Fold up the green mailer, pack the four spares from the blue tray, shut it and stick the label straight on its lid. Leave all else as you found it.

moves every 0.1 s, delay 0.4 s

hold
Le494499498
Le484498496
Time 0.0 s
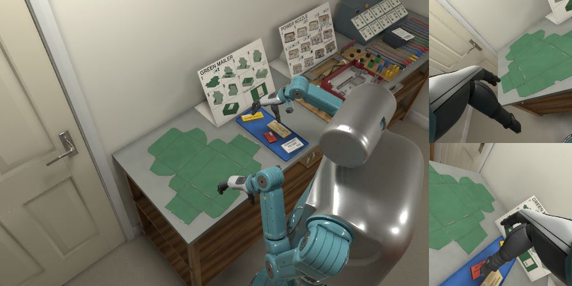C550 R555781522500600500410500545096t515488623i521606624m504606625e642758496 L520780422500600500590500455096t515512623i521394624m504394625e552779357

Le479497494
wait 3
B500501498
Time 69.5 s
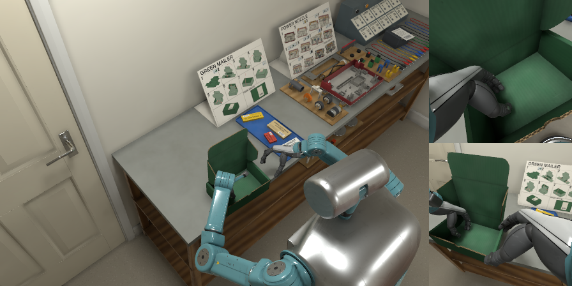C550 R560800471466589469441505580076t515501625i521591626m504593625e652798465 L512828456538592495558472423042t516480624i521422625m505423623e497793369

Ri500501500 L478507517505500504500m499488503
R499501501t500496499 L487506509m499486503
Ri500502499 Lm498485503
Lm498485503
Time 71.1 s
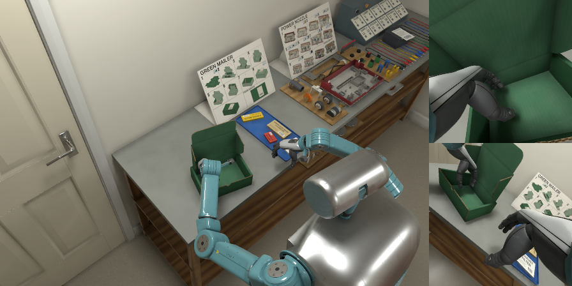C550 R571802479490599490429500571071t515504624i521590625m504590625e657792469 L498814475528596509560489421059t515489624i521418625m504411627e497782380

L499491473507502502500t500504500i500496500m500496500
L499495475508503502500t500503500i500497500m500497500
L498497475507503502500t500506500i500495500m500495500
L497497474506504502500t500502500i500498500m500498500
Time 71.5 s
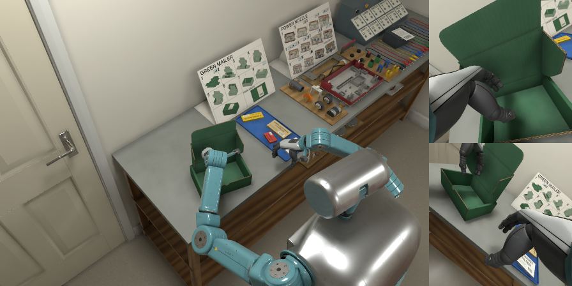C550 R571803479490599490429500570071t515504624i521590625m504590625e657791469 L500800470526595516560497420062t515492624i521415625m504415625e493782375

L496497472506503502500t500506500i500494500m500494500
L494497469505502503500i500496500
L490495462504502504500
L485494454504501505500
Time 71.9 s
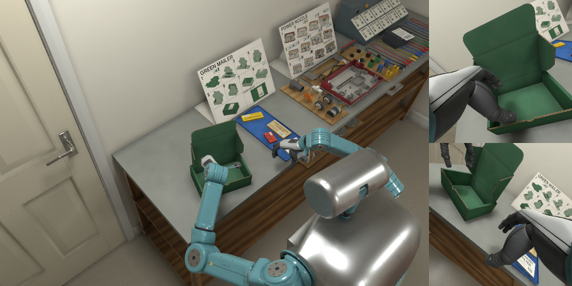C550 R571802479490599490429500570071t515504624i521590625m504590625e657791469 L499798460523594525557508418071t515496625i521410625m504410625e489787363

L478494445503500505500e484493439
L473493439503500506500e486485429
L470493438503500507500e491477422
L470493439502499507500t500501500i500498500m500498500
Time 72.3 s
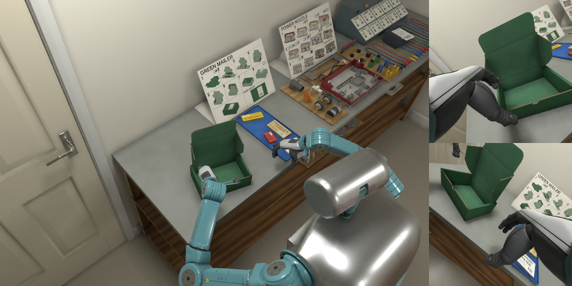C550 R571803479490599490429500570071t515504624i521590625m504590625e657791469 L495796444518593532554518418080t515501625i521406625m504406625e484789345

L472494445502499506500
L475495451502499506500t500501500
L478495457501499505500
L482495467501499504500
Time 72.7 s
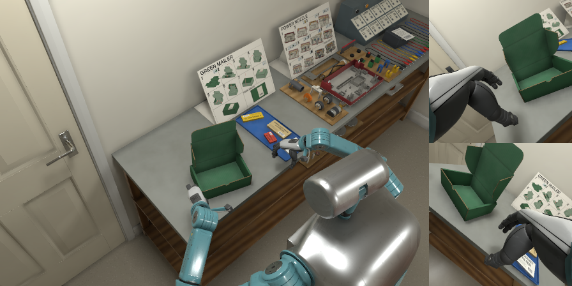C550 R571802479490599490429500570071t515504624i521590625m504590625e657792469 L483793419509593536552527419080t515501624i521406625m504405625e480780313

L487496475501500503500e509406480
L489498477500501503500e513422490
R500500500 L486497474501500503500t500501500i500499500e518447490
L486498474501500502500m500499500e518467490
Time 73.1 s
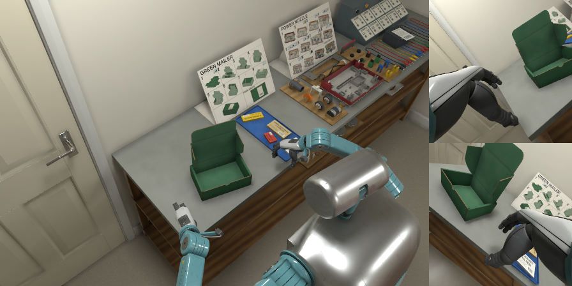C550 R571802479490599490429500570071t515504624i521590625m504590625e657792469 L473790401501592539552533421083t515502624i521405625m504404625e483752289

L487498475500499502500
L491499482500499502500
L496499492
hold
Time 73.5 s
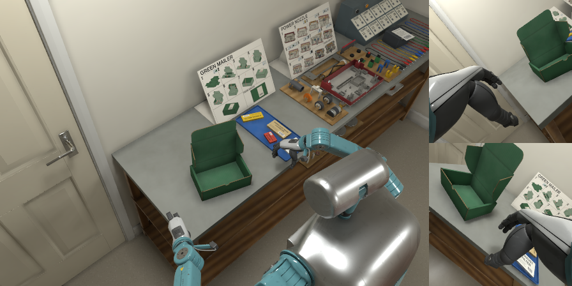C550 R571802479490599490429500571071t515504624i521590625m504590625e657792469 L468789391497591540549536421084t515503624i521404625m504404625e490727285

hold
hold
hold
R500500499 L500500499
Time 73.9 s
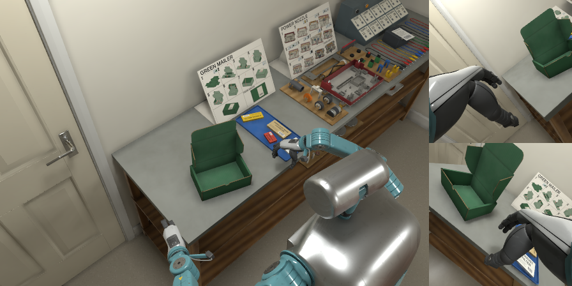C550 R571803479490599490429500571071t515504624i521590625m504590625e657792469 L466789386495591541549538421085t515503624i521404625m504403625e493725283

hold
R501500499 L501499499
hold
L500500500
hold
B501499500
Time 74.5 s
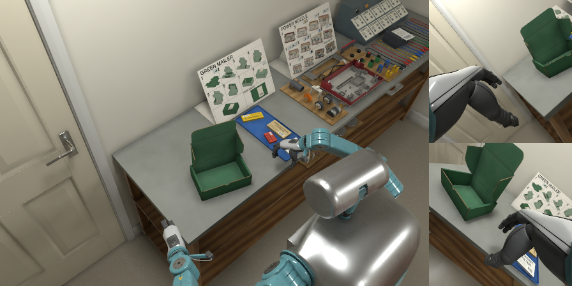C550 R571803479490599490429500571071t515504624i521590625m504590625e657792469 L466789386495591540549537421085t515503624i521404625m504403625e493724283

B505491502
B511478504
B518465507
R501501503 B523456508
B526452509
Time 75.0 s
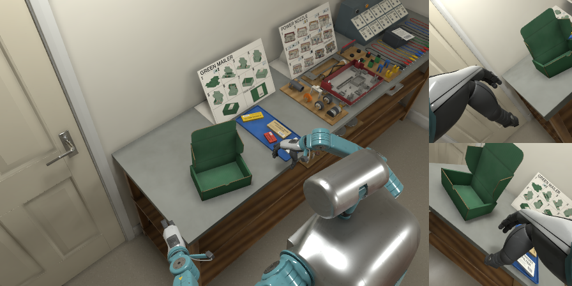C550 R572802479490599490429500570071t515504624i521590625m504590625e658792471 L466789386495591541550537422085t515503624i521404625m504403625e494724284

B525453509
B521460508
B515471506
B507485503
